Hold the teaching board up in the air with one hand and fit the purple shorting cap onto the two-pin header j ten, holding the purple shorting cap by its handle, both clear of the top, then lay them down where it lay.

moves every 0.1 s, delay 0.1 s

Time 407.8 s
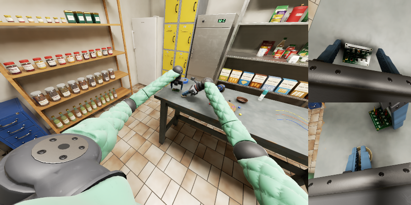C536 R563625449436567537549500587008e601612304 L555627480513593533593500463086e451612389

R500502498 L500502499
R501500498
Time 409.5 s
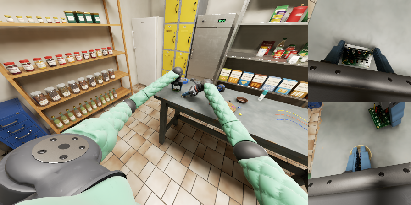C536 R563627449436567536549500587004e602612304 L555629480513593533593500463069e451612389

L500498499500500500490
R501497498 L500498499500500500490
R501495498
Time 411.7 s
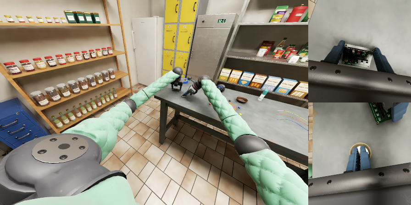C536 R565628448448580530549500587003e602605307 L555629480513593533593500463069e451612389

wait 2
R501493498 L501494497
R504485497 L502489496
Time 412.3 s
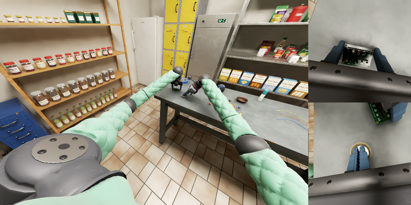C536 R565625448448580530549500587003e603604306 L555628480513593533593500463069e451612389

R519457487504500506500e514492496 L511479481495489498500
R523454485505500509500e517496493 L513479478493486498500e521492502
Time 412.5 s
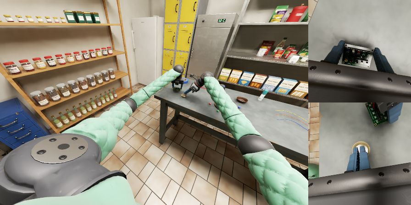C536 R568619446447579531549499587004e606604305 L557624477513594532595498467069e452611389

R525454484506500511500e516499491 L515481475491483497500e519488505
R524456484506500512500 L515482474491483497500e516485506
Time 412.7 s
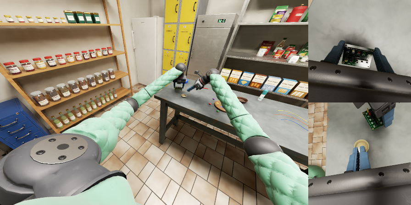C536 R574607443441573535550499587004e613604301 L560619472511596527598495480069e456608391

R524458484507500511500 L516483474491483497500e515486505
R524460484507501511500 L516483474491483497500e515485505
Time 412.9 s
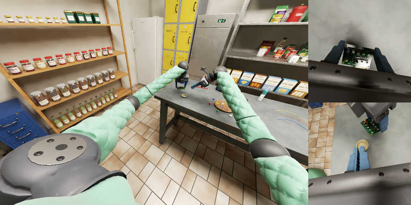C536 R579598440435566538550499587003e616605298 L563616467510597523599491493069e457605392

R524463484507501511500 L517484472491483496500e513485505
R523465484507500511500 L516485473491484497500e510481506
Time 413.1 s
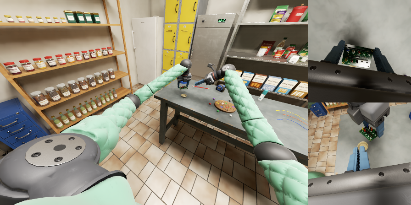C536 R583592437432561541551499586003e618606297 L566613463510598519599490504069e459604392

R522467484507500511500 L516485472491483497500e508479507
R522469484507500511500 L517484472491483496500e508478507
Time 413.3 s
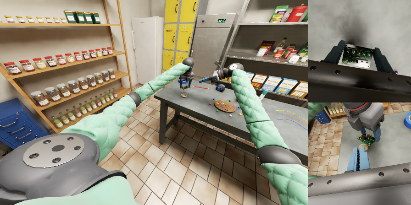C536 R587585434427553544551498586003e620608294 L569611457510599514598488516069e459600394

R521471484507500511500 L519484471491484496500e509481505
R520473484506500511500 L519484471491484496500e510483504
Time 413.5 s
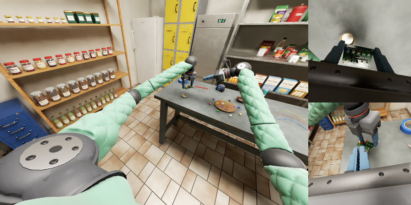C536 R592578431424545547551498586003e622609292 L573608451511599509595487530069e459595395

R519476485506500511500 L519485470491483497500e512486503
R518478486507500511500 L519484470491483497500e512488502
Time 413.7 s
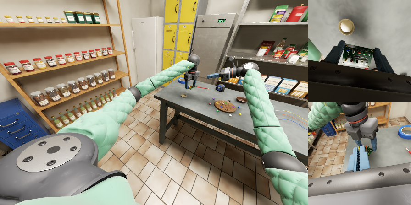C536 R596573428420536549551498586003e623612290 L577605445513599504590487542069e460591397

R516483486507501511500 L521483468491483496500e515492501
R514487486507501511500 L521483468491484496500e514494500
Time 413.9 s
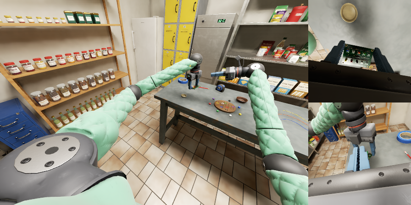C536 R600569425418528550552498586003e623614289 L581602439514599499584488554069e461588397

R510493487506500510500 L522482467491484497500e516490501
R507499489506500510500 L523481466491484497500e517495499
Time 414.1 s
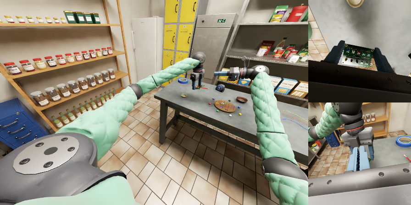C536 R603566422417519552553498585003e623618287 L585599433518598495576490564069e462587398

R503506491506500509500 L521483468492485497500
R499513493504500507500 L519484472493487497500
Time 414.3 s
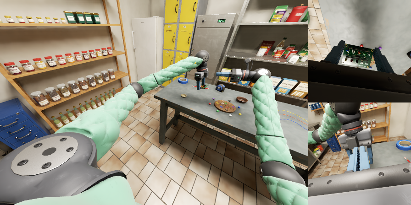C536 R605566420416511553553498585003e621622285 L590595426520597491568493573069e465585398

R495516496502500504500 L515486477495491498500
R493516498502500502500 L512488481496494499500
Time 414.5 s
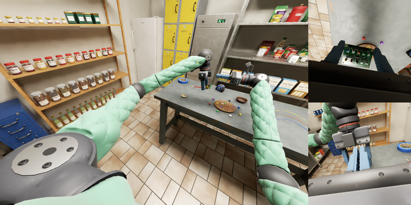C536 R605570419415503553553498585003e617628283 L595592419524596487558496581069e469586397

R494513499 L508491487498496499500
R496507499 L505495492499498499500
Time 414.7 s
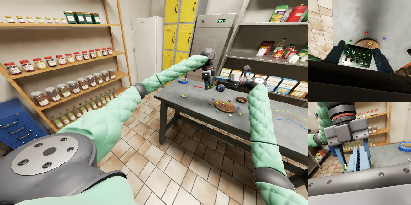C536 R603574419415502553553498585003e616631282 L597590416525596486555498583069e470586397

R498503499 L502496496
hold
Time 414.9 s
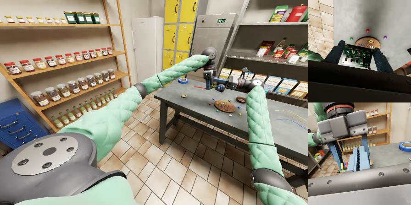C536 R602575419415502553553497585003e615631282 L598589414526596486554498584069e470586397

hold
R500498498 L500499498
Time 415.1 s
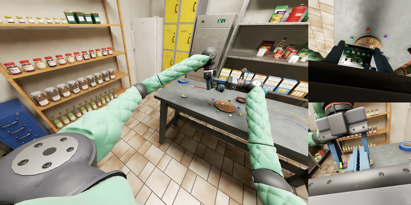C536 R602575419415502553553498585003e615631282 L598589414526596486554498584069e470586397

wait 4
L500499498
hold
